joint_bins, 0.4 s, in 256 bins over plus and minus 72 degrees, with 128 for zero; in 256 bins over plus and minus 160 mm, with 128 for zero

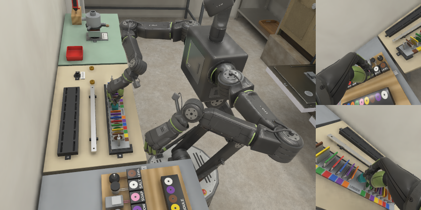R joints 83 26 -96 116 -136 89 -83, 456 -42 91, 0 0 -100, 100 -8 0, 0, tips 17 48 121, 24 51 125, 6 45 123, -10 43 56, -22 42 51. L joints 74 95 -63 132 -105 67 -140, 382 364 206, 1 0 -100, -100 0 -1, 0, tips 15 -42 124, 24 -50 125, 6 -50 125, -10 -42 60, -22 -40 55. Torso joints 443. Base. Camera 594 897 947, -27 -69 -67, -96 28 9

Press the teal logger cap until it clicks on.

128 128 128 127 128 128 128 4 125 108 134 132 141 133 128 141 133 128 128 128 128 128 128 128 128 128 128 128 128 128 0 128 128 128 128 128 128 128 128 128 128 128 128 128 128 128 128 128 128 128
